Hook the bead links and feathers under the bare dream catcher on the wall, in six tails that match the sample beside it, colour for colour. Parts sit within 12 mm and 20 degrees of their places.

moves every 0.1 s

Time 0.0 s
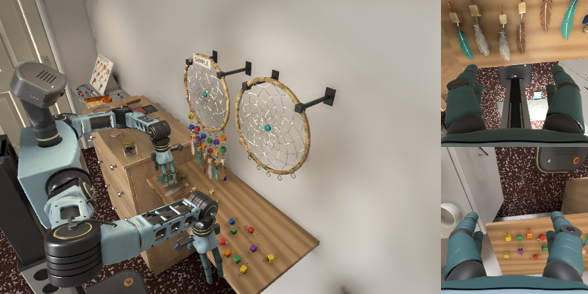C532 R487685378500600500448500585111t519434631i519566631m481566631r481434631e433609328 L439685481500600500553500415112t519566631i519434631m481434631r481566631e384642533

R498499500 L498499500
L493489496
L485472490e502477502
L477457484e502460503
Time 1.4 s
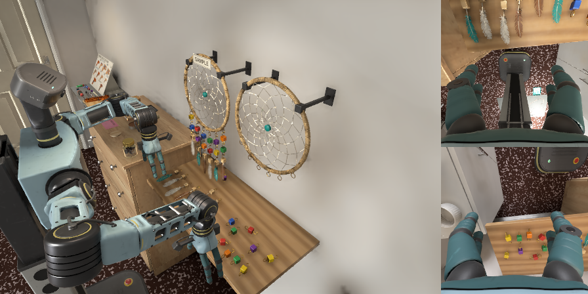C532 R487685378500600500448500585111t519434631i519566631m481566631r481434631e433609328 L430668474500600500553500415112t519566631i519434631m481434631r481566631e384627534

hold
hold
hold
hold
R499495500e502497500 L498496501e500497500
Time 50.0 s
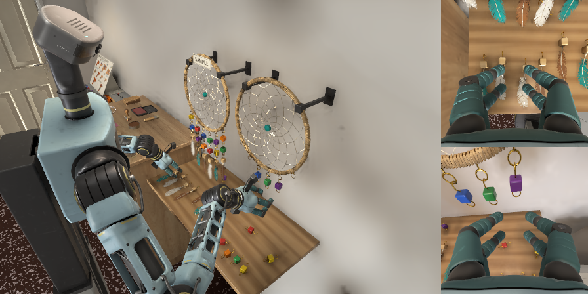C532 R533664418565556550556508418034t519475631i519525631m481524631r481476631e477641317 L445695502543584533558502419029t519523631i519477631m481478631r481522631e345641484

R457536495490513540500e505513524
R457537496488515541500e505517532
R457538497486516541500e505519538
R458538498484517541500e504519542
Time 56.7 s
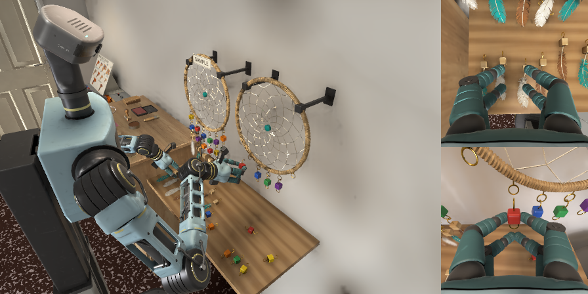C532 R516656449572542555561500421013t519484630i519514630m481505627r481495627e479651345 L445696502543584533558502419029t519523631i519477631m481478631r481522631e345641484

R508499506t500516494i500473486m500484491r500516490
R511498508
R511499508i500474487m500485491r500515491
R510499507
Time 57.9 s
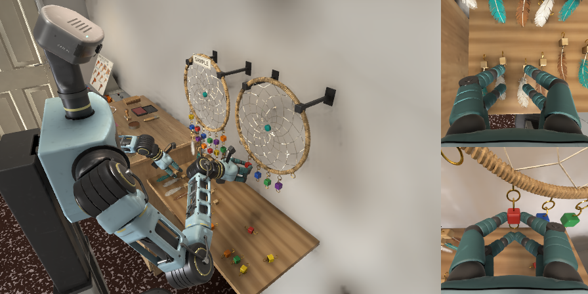C532 R522658454572542555561500421014t519484630i519514630m481506627r481495627e481650349 L445695502543584533558502419029t519523631i519477631m481478631r481522631e345641484

hold
hold
R500501499500500500500t500510497i500484493m500492496r500508496
R500499499t500503499i500494498m500497499r500503499
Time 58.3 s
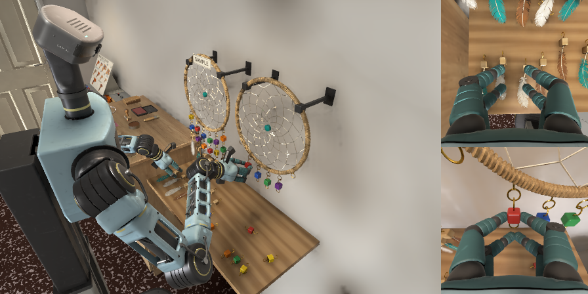C532 R522658454572542555561500421014t519484630i519514630m481506627r481495628e481650349 L445696502543584533558502419029t519523631i519477631m481478631r481522631e345641484

Rt500499500i500501500m500501500r500499500
R499499498
R497499497t500498500i500502500m500503500r500498500
R495499495t500496500i500504500m500504500r500496500
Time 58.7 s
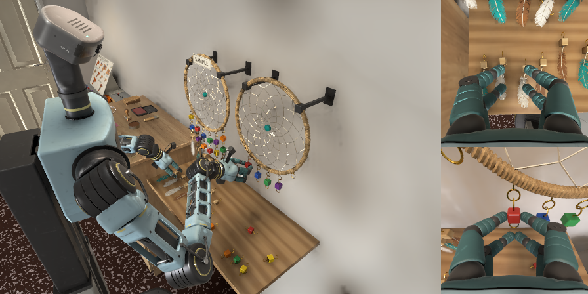C532 R522658454572542555561500421018t519482631i519517631m481508628r481493628e481650349 L445696502543584533558502419029t519523631i519477631m481478631r481522631e345641484

R489500490t500491500i500509500m500513502r500486502
R483502484499500502500t499493500i500508500m500514502r500485502
R479509474494501506500t499497500m500512502r500487502e495500482
R477518465489502512500m500508502e497498480
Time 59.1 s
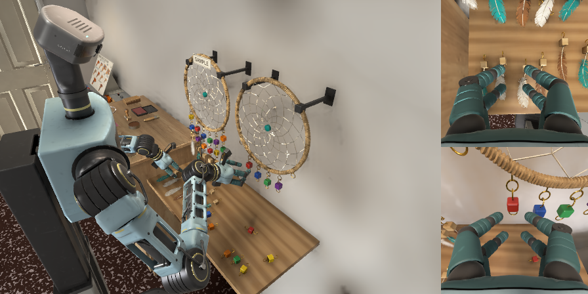C532 R518659450571544555561500421033t519474631i519524631m481520630r481480630e479651345 L445696502543584533558502419029t519523631i519477631m481478631r481522631e345641484

R480529455482504519500r500496501e499497481
R482538449477506524500m500503501e499497483
R484543445474506528500r500498501e500496487
R485545443472507530500e501496490
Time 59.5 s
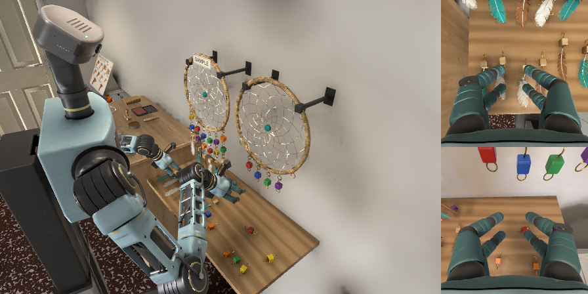C532 R512669436563566542558496418034t518475631i519525631m481524631r481476631e479650339 L445695502543584533558502419029t519523631i519477631m481478631r481522631e345641484

R486546443471507531500
R487547444471507531500
R488547445471507531500
R489546447472506530500
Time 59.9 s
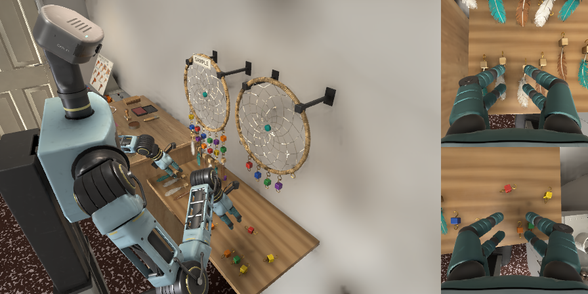C532 R507687415535593508554487417034t518475631i519525631m481525631r481475631e478649336 L445695502543584533558502419029t519523631i519477631m481478631r481522631e345641484

R491543454475506527500
R492537462479505522500
R495527475486503515500
R496517485492502508500
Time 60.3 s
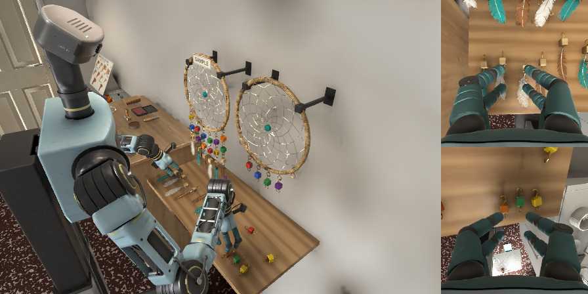C532 R505700402509598482553480418034t518475631i519525631m481525631r481475631e478650338 L445696502543584533558502419029t519523631i519477631m481478631r481522631e345641484

R498508493
hold
hold
hold
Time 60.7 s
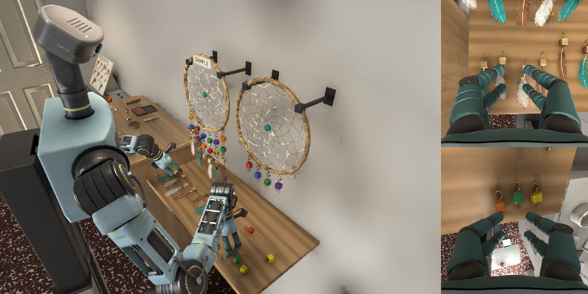C532 R504702400506598479553479418034t518475631i519525631m481525631r481475631e478650338 L445695502543584533558502419029t519523631i519477631m481478631r481522631e345641484

R500507500500497501500
R500515501500496501500e502499502
R500520501499496500500
R499520500
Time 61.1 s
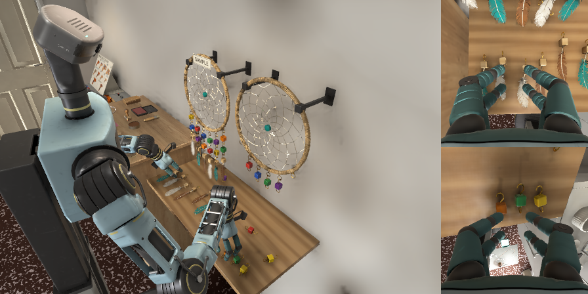C532 R504706400506598479556479420034t518475631i519525631m481525631r481475631e478650339 L445695502543584533558502419029t519523631i519477631m481478631r481522631e345641484

R499517500500499500500
R499514500
R498510502
R496508504501500500500
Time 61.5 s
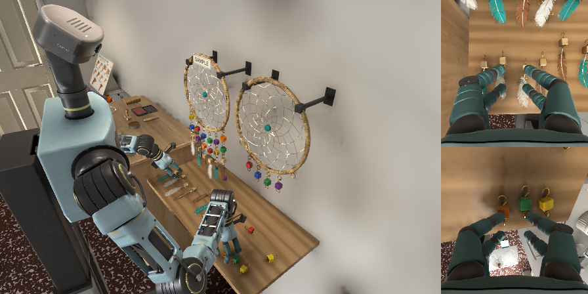C532 R504710401506598479557479420031t518478630i519525631m481525631r481475631e478651340 L445695502543584533558502419029t519523631i519477631m481478631r481522631e345641484

R495508505503500502500t500498501
R494509507506500504500t501495502
R492509509508500506500t501492503
R492510510510500507500t501489504
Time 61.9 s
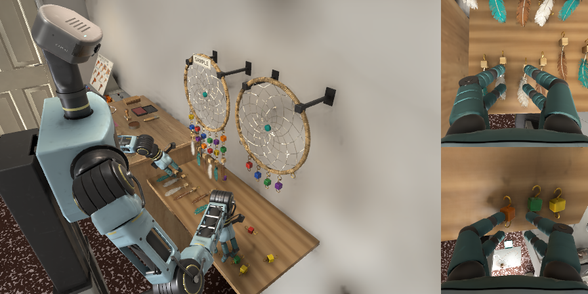C532 R502712404502599486557487419033t519475631i519525631m481525631r481475631e476651339 L444696502543584533558502419029t519523631i519477631m481478631r481522631e345641484

R493511509510500508500t500492503
R494508509509500507500t500499500
R495505505507500505500t499502499
Rt500503499
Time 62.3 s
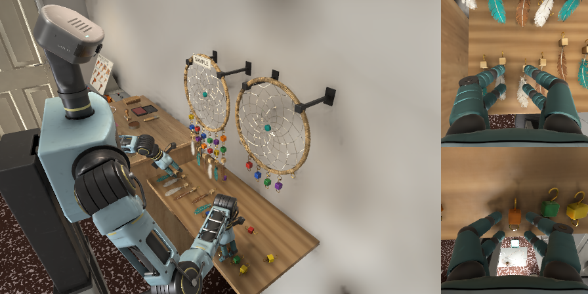C532 R500715407494600495558499419036t519473632i519525631m481525631r481475631e475652339 L445695502543584533558502419029t519523631i519477631m481478631r481522631e345641484

Rt500502499
R499500500t500507500i500495501m500494500r500506500
Rt500504499i500497500m500496499r500505499
Rt500512496i500483495m500482494r500519494
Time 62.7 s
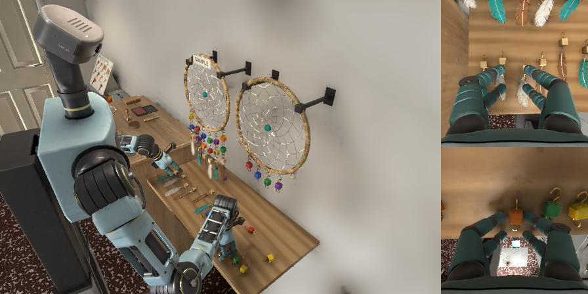C532 R500715407494600496558500419027t519478631i519522631m481521631r481479631e474652338 L445696502543584533558502419029t519523631i519477631m481478631r481522631e345641484

R499500499t500505500i500495500m500495500r500505500
Ri500497501r500503501
Rt500496502i500505502m500501503r500499503
Rt500507497i500487495m500489496r500512495
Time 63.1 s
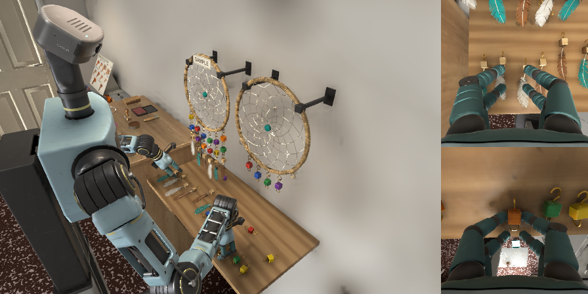C532 R500716407494600496558500419021t519481631i519519631m481515631r481485631e474652338 L445695502543584533558502419029t519523631i519477631m481478631r481522631e345641484

Rt500520491i500469485m500471485r500530484
Rt500527486i500461476m500464476r500536475
Rt500524488i500466479m500474482r500526482
Rt500523489i500468481m500476484r500523484
Rt500521490i500469482m500478486r500522486
Rt500520491i500470483m500479487r500521487
Ri500471484r500520487
Rt500519492m500480488r500520488
Ri500472485r500519488
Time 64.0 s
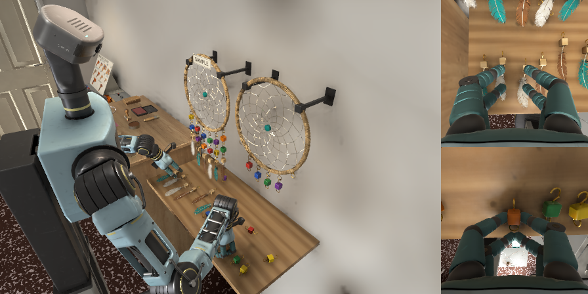C532 R500716407494600496558500419013t519484630i519514630m481506627r481496627e474652338 L445696502543584533558502419029t519523631i519477631m481478631r481522631e345641484

Rm500481489r500519489
hold
Rt500518492i500473486m500482489r500518489
R500492501501500498500t500517493i500474487m500482490r500517490
R502479504503500495500m500483490r500516490
R506466510508500489500i500475487
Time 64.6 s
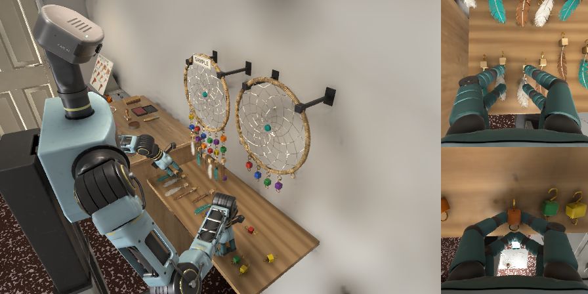C532 R500712408497600498558500419013t519484630i519514630m481506627r481496627e474652338 L445696502543584533558502419029t519523631i519477631m481478631r481522631e345641484

R511458518514499481500e502494483
R516455525519499473500t500516493m500484491r500515491
R520454531524499467500
R523454535526499464500t500516494i500475488
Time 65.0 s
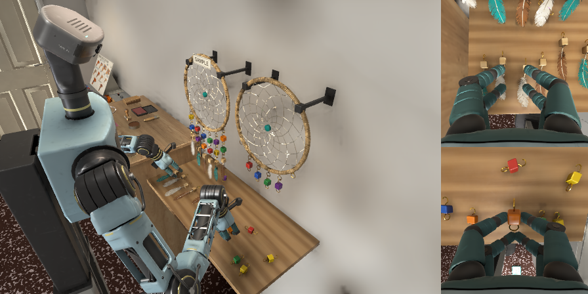C532 R506698416526595519559501419014t519484630i519514630m481506627r481495627e474651332 L445696502543584533558502419029t519523631i519477631m481478631r481522631e345641484

R525454537527498462500
R526454539527498462500
R527455539527498462500e489505498
R526458538525498465500t500515494i500477488m500485492r500514492e490507504
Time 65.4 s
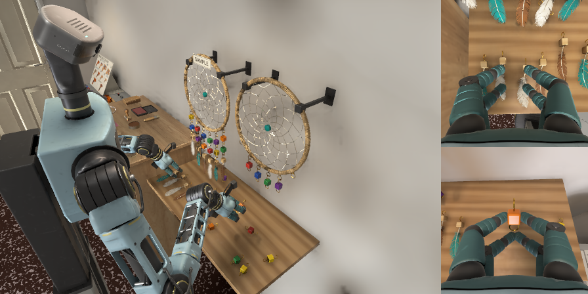C532 R516683430559567545560500420014t519484630i519514630m481506627r481495627e471651330 L445695502543584533558502419029t519523631i519477631m481478631r481522631e345641484

R525464534522499470500t500514494i500478489m500486493r500513493e492507509
R520474527516499478500m500487493
R514484518510499486500t500513495i500479490r500512494
R508492510m500488494
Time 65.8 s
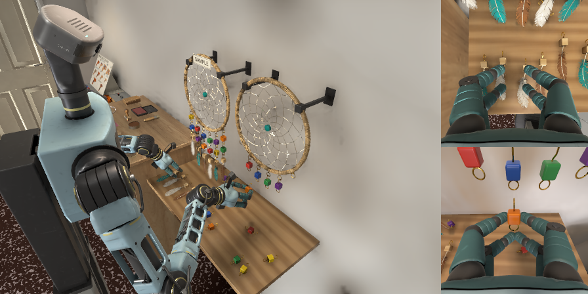C532 R523674439572543555561500421014t519484630i519515630m481506628r481495627e469654333 L445696502543584533558502419029t519523631i519477631m481478631r481522631e345641484

hold
R501499501501500498500
Ri500480491r500511494
Rt500512495m500489494
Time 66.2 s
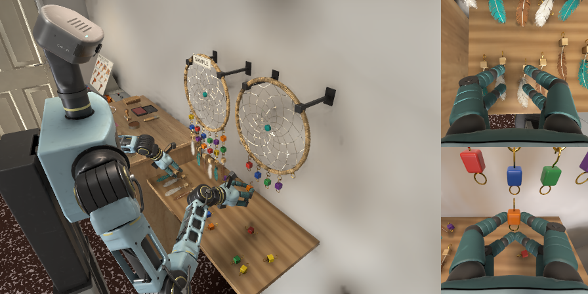C532 R523674440572541556561500421014t519484630i519515630m481506628r481495627e469654334 L445696502543584533558502419029t519523631i519477631m481478631r481522631e345641484

hold
R500499499
R504498501
R508497504
R511498507
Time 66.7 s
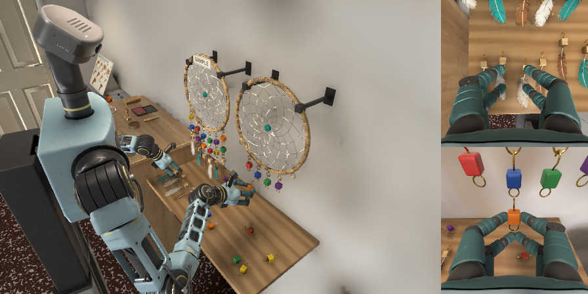C532 R524673440572541556561500421014t519484630i519515630m481506628r481495627e469654335 L445695502543584533558502419029t519523631i519477631m481478631r481522631e345641484

R511499508
R510500507
R509500506
R506501504
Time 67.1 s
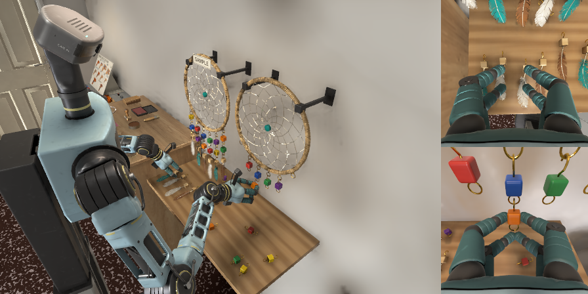C532 R529673443572541556561500421014t519484630i519515630m481506628r481495627e471654338 L445696502543584533558502419029t519523631i519477631m481478631r481522631e345641484

R504503502
R501505500
R500507500
R499508499e501500500
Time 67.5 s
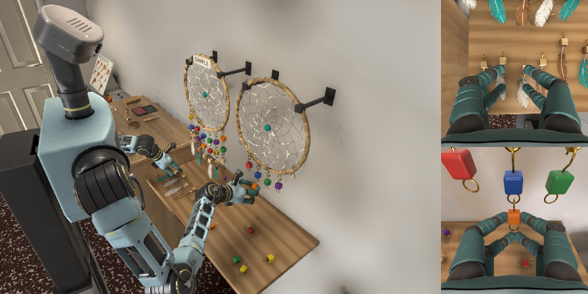C532 R529675444573541556561500421014t519484630i519515630m481506628r481495627e471654339 L445696502543584533558502419029t519523631i519477631m481478631r481522631e345641484

R499507499
hold
hold
hold
hold
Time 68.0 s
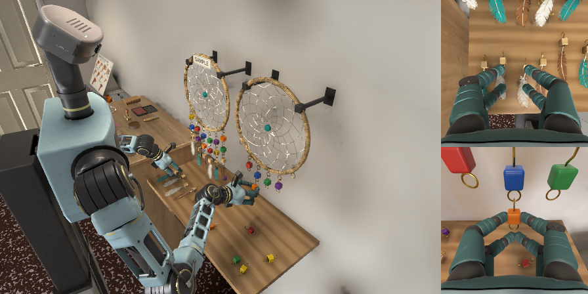C532 R529676444573540556561500421014t519484630i519515630m481506628r481495627e471654339 L445695502543584533558502419029t519523631i519477631m481478631r481522631e345641484

R500501499t500507498i500489496m500494497r500506497
R499499499t499500500i500499500m500501500r500501500
R499499499500500500500t500498500i500502500m500502500r500498500
Rt500499500i500501500m500501500r500499500
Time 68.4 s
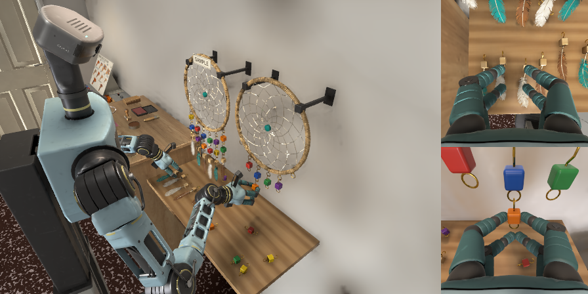C532 R529676444572540556561500421017t519483630i519516631m481508628r481494628e471654339 L445696502543584533558502419029t519523631i519477631m481478631r481522631e345641484

R498499498t500498500i500502500m500501500r500497500
R496499496t500496500i500504500m500503500r500496500
R491499492t500491500i500508500m500512502r500486502
R487500487499500502500t500494500m500514502r500485502
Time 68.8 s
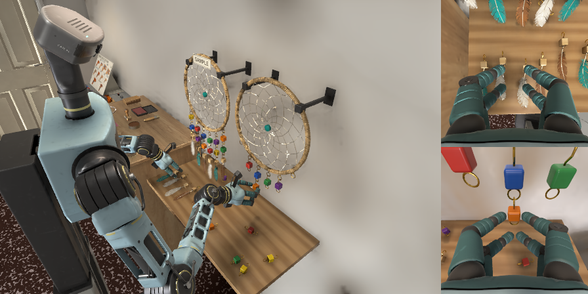C532 R528676443573540556561500421023t519480630i519519631m481510628r481491628e471654338 L445696502543584533558502419029t519523631i519477631m481478631r481522631e345641484

R486504479497501507500m500512502r500487502
R489507472495502513500m500508502r500492502
R497512465491504521500r500495501e512487481
R505516460487506528500t499500501r500497501e521483485
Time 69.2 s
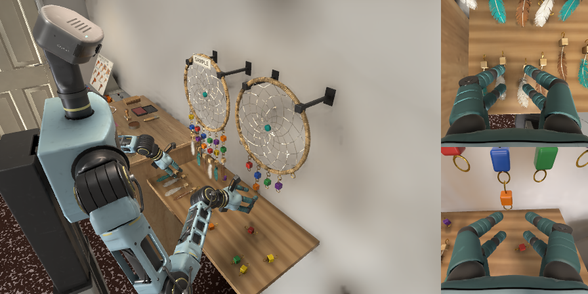C532 R525678435568551552559503420034t519475630i519525631m481524631r481477631e470652332 L445695502543584533558502419029t519523631i519477631m481478631r481522631e345641484

R512519457484508533500e527481492
R515521456482509536500m500501500
R518521456481510537500
R519521457479511538500
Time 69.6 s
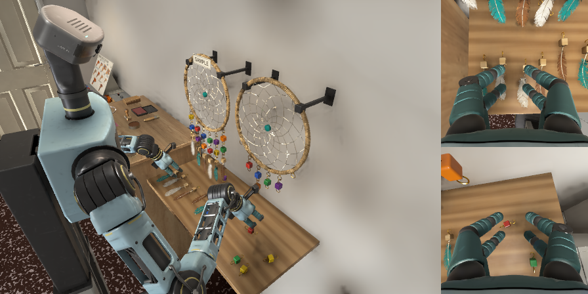C532 R528685422551578536551507414034t518475631i519525631m481525631r481475631e479647330 L445695502543584533558502419029t519523631i519477631m481478631r481522631e345641484

R520520458478512537500
R521520459478512536500
R521521460477512534500
R521522461477512532500
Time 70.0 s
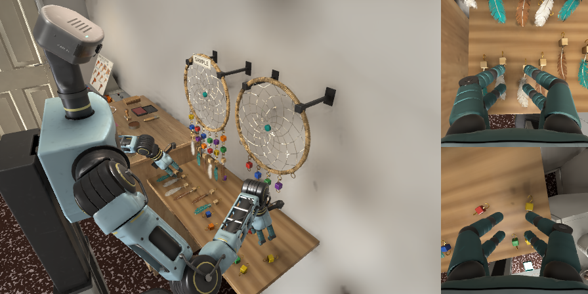C532 R536694407513599506535501406034t518475631i519525631m481525631r481475631e487644339 L445695502543584533558502419029t519523631i519477631m481478631r481522631e345641484

R517521467479510527500
R514519474483508521500
R508513483489506513500
R504508490493503507500
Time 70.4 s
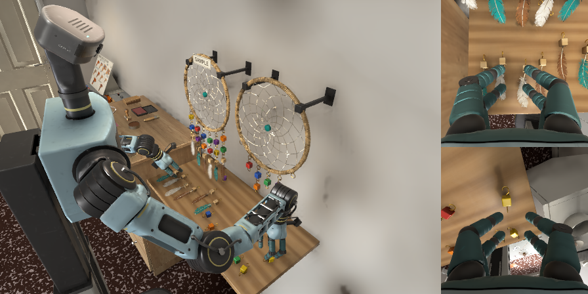C532 R540700398487598487527491404034t518475631i519525631m481525631r481475631e494639352 L445696502543584533558502419029t519523631i519477631m481478631r481522631e345641484

R501504495
hold
hold
hold
hold
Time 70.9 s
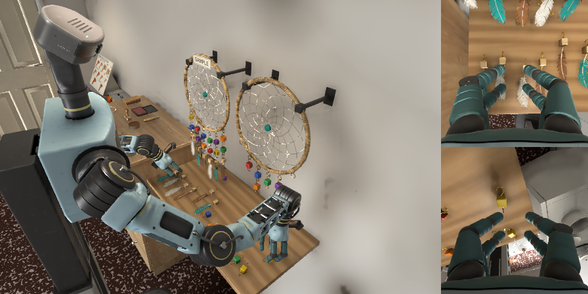C532 R541702396483597483526488404034t518475631i519525631m481525631r481475631e494638354 L445695502543584533558502419029t519523631i519477631m481478631r481522631e345641484

hold
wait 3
R499507500500499500500
R498515501500498500500
R498520501
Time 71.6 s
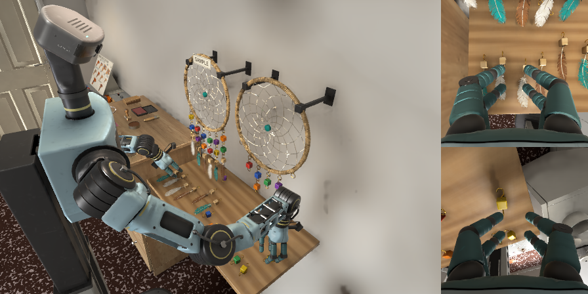C532 R541703396483597483527488405034t518475631i519525631m481525631r481475631e494638355 L445695502543584533558502419029t519523631i519477631m481478631r481522631e345641484

R498520501
R499517500
R499514500
R498510502
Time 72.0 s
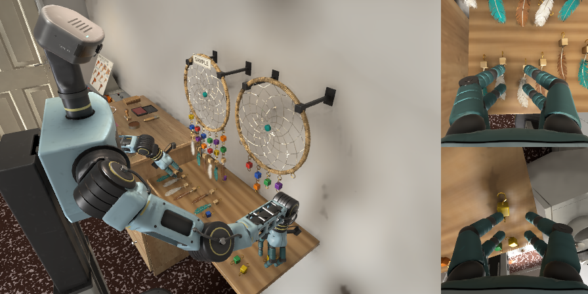C532 R541710396483597482528488405033t518475631i519525631m481525631r481475631e493639358 L445695502543584533558502419029t519523631i519477631m481478631r481522631e345641484

R498508504501500499500
R497509506502500500500t501498500
R497509509504500501500t501496501
R496510512505500502500t501493502
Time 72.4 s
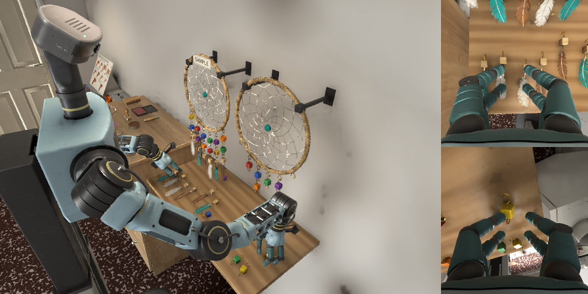C532 R540711399484598486528491404032t518476630i519525631m481525631r481475631e493639359 L444695502543584533558502419029t519523631i519477631m481478631r481522631e345641484

R496510512506500503500t501494502
R496507513507500503500t500498501
R496505510507500502500t500501500
R495504506
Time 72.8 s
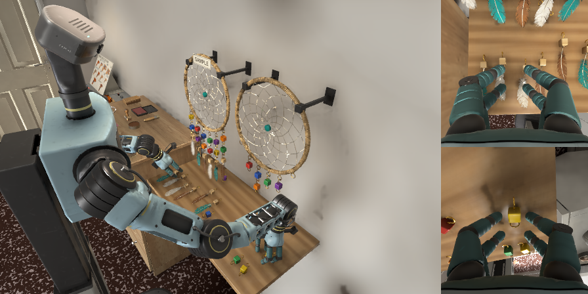C532 R539714403480598493528499404035t519474632i519525631m481525631r481475631e492640361 L445696502543584533558502419029t519523631i519477631m481478631r481522631e345641484

R497502503
hold
R500500500t500507500i500495500m500494500r500506500
Rt500504499i500497500m500495499r500504499
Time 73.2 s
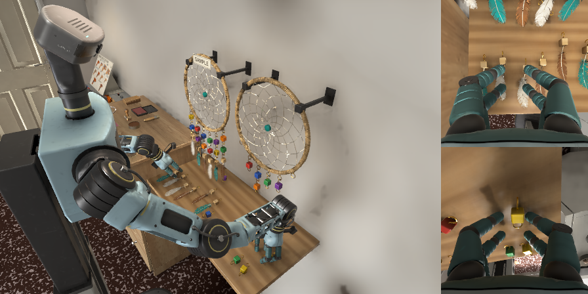C532 R539715404480598494528500404029t519477631i519523631m481523631r481477631e492640361 L445696502543584533558502419029t519523631i519477631m481478631r481522631e345641484

Rt500512496i500482495m500481494r500518494
Rt500505500i500496500m500495500r500505500
Ri500497501m500497501
Rt500496502i500504502m500501503r500499503
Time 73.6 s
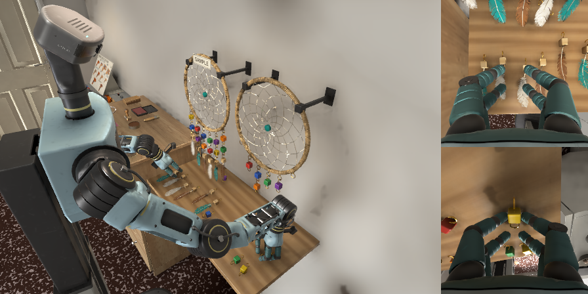C532 R539715404480598494528500404018t519483631i519517630m481515630r481485630e492640361 L445695502543584533558502419029t519523631i519477631m481478631r481522631e345641484

Rt500507497i500486495m500488495r500511496
Rt500520491i500469485m500471484r500529485
Rt500527486i500462477m500465476r500535477
Rt500524488i500467480m500475483r500525483
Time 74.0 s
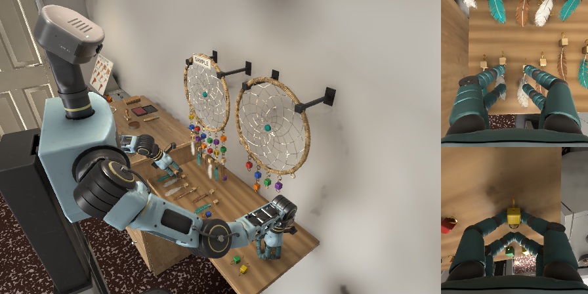C532 R539715404480598494528500404013t519484630i519514630m481504626r481495627e492640361 L445695502543584533558502419029t519523631i519477631m481478631r481522631e345641484

Rt500522490i500469482m500478486r500522486
Rt500520491i500471484m500480488r500520488
Rt500519492i500472485m500481489
Ri500473485m500482489r500519489
Rt500518492i500473486m500482490r500518490
Ri500474486m500483490r500517490
Rt500517493i500475487m500484491r500516491
Ri500475488
Rt500516493i500476488m500485491r500515491
R499492500501499499500t500516494m500486492r500515492
R498480501503499496500e500502479
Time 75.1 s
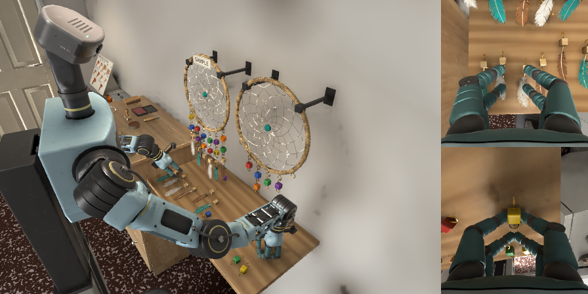C532 R539714404480598494529500404014t519484630i519514630m481505627r481494627e492640361 L445696502543584533558502419029t519523631i519477631m481478631r481522631e345641484

R497468502507497490500
R495461504513495483500t500515494i500477489m500486493r500514493
R493458506517493476500i500478489m500487493r500513493
R492457509521491470500t500514494i500479490m500488493
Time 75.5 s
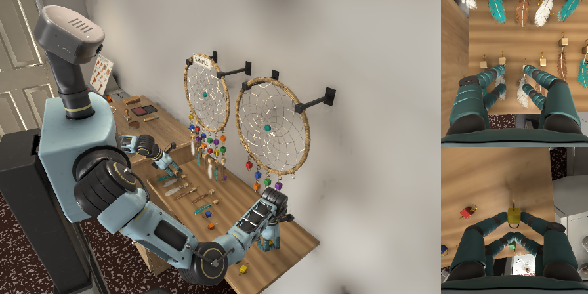C532 R538702406500600508535507407014t519484630i519514630m481505627r481494628e489643346 L445695502543584533558502419029t519523631i519477631m481478631r481522631e345641484

R492456511522490465500t500514495m500488494r500512494
R493457513522490463500t500513495i500480491m500489494
R494457514521490462500
R495457515520491461500r500511494
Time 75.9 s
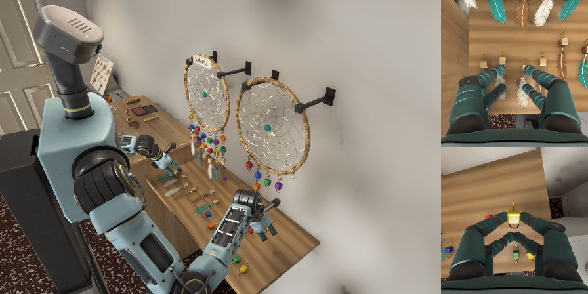C532 R537688411537587533549512414014t519484630i519515630m481505627r481494628e481644328 L445695502543584533558502419029t519523631i519477631m481478631r481522631e345641484

R496457516519492460500i500481491
R497458517518493460500m500490495e471503476
R499462517515494463500e474506487
R502468516512495469500
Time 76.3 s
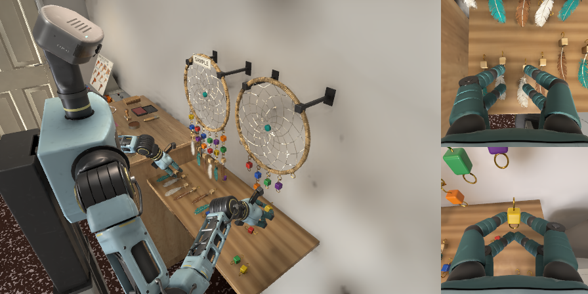C532 R537674417565557551559505419014t519484630i519515630m481505627r481494628e472645319 L445695502543584533558502419029t519523631i519477631m481478631r481522631e345641484

R504477514509497478500
R505486510505498486500
R504493506
R502498502501500497500
